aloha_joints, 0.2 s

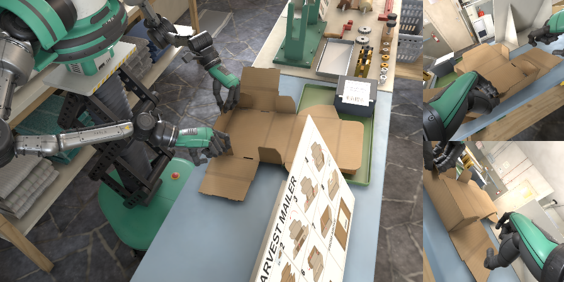R joints 49 68 -78 117 -1 -31 60, 500 -183 75, 47 0 -88, 75 53 40, 32, tips 16 15 108, 16 79 109, 6 44 74, -10 40 66, -21 39 60. L joints 8 19 -29 118 14 -68 37, 441 29 64, 4 -35 -94, -99 10 -8, 0, tips 17 -39 123, 22 -52 125, 5 -50 123, -12 -48 121, -28 -49 109. Torso joints 335. Base. Camera 778 -721 784, -32 61 -73, 92 39 -9
[0.142, 0.327, -0.503, 2.067, 0.251, -1.184, 0.646, 0.00, 0.017, -0.039, 0.123, 0.022, -0.052, 0.125, 0.005, -0.050, 0.123, -0.012, -0.048, 0.121, -0.028, -0.049, 0.109, 0.859, 1.180, -1.354, 2.050, -0.024, -0.534, 1.040, 0.33, 0.016, 0.015, 0.108, 0.016, 0.079, 0.109, 0.006, 0.044, 0.074, -0.010, 0.040, 0.066, -0.021, 0.039, 0.060, 0.335, 0.000, 0.000, 0.000]

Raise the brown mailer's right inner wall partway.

[0.156, 0.325, -0.492, 2.093, 0.268, -1.221, 0.650, 0.00, 0.020, -0.071, 0.106, 0.019, -0.032, 0.115, 0.004, -0.045, 0.120, -0.012, -0.045, 0.119, -0.028, -0.049, 0.109, 0.659, 1.286, -1.274, 2.124, -0.338, -0.538, 1.278, 0.33, 0.015, 0.014, 0.108, 0.015, 0.079, 0.109, 0.006, 0.044, 0.075, -0.010, 0.040, 0.067, -0.021, 0.039, 0.060, 0.335, 0.000, 0.000, 0.000]
